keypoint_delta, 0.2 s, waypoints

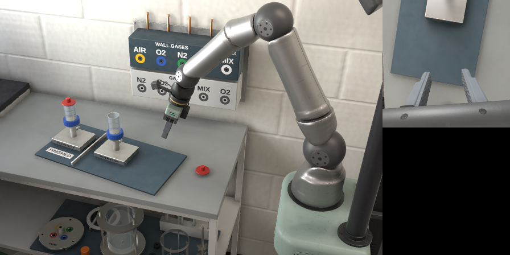R -77 889 1352, -32 95 6, 20 0 98, 47. Base. Camera 1890, 0 54 84, 100 -1 0

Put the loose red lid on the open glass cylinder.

R550524486489495506482494497 B500500500
